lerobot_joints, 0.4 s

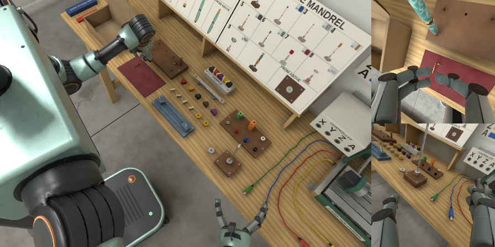R joints -41 58 102 -14 25 119, 408 -352 104, 75 55 -36, 66 -65 38, 126, tips 0 -75 146, 12 74 147, -12 74 147. L joints 4 12 108 -10 -109 110, 431 374 85, 2 37 -93, 41 -85 -33, 6, tips 0 12 130, 12 -11 130, -12 -11 131. Torso joints 841. Base. Camera 170 -336 927, 27 35 -90, 84 -54 4
{"right_j1.pos": -41.1, "right_j2.pos": 58.1, "right_j3.pos": 102.0, "right_j4.pos": -14.1, "right_j5.pos": 24.5, "right_j6.pos": 119.0, "right_grip.pos": 100, "right_thumb_x.pos": 0.0, "right_thumb_y.pos": -74.9, "right_thumb_z.pos": 145.6, "right_index_x.pos": 11.5, "right_index_y.pos": 73.6, "right_index_z.pos": 146.7, "right_middle_x.pos": -11.5, "right_middle_y.pos": 73.6, "right_middle_z.pos": 146.7, "left_j1.pos": 3.5, "left_j2.pos": 11.6, "left_j3.pos": 107.6, "left_j4.pos": -10.5, "left_j5.pos": -109.2, "left_j6.pos": 109.7, "left_grip.pos": 5, "left_thumb_x.pos": 0.0, "left_thumb_y.pos": 11.9, "left_thumb_z.pos": 129.6, "left_index_x.pos": 11.5, "left_index_y.pos": -10.9, "left_index_z.pos": 130.4, "left_middle_x.pos": -11.5, "left_middle_y.pos": -11.0, "left_middle_z.pos": 130.9, "t1.pos": 840.9, "forward.pos": 0.0, "left.pos": 0.0, "turn_left.pos": 0.0}

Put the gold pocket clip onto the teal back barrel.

{"right_j1.pos": -41.2, "right_j2.pos": 58.1, "right_j3.pos": 101.9, "right_j4.pos": -13.9, "right_j5.pos": 24.6, "right_j6.pos": 118.8, "right_grip.pos": 100, "right_thumb_x.pos": 0.0, "right_thumb_y.pos": -74.9, "right_thumb_z.pos": 145.6, "right_index_x.pos": 11.5, "right_index_y.pos": 73.6, "right_index_z.pos": 146.8, "right_middle_x.pos": -11.5, "right_middle_y.pos": 73.6, "right_middle_z.pos": 146.8, "left_j1.pos": 6.7, "left_j2.pos": 12.0, "left_j3.pos": 94.2, "left_j4.pos": -10.0, "left_j5.pos": -103.8, "left_j6.pos": 140.5, "left_grip.pos": 5, "left_thumb_x.pos": 0.0, "left_thumb_y.pos": 11.4, "left_thumb_z.pos": 128.9, "left_index_x.pos": 11.5, "left_index_y.pos": -10.4, "left_index_z.pos": 130.4, "left_middle_x.pos": -11.5, "left_middle_y.pos": -11.3, "left_middle_z.pos": 131.0, "t1.pos": 840.9, "forward.pos": -0.2, "left.pos": 0.2, "turn_left.pos": 0.0}
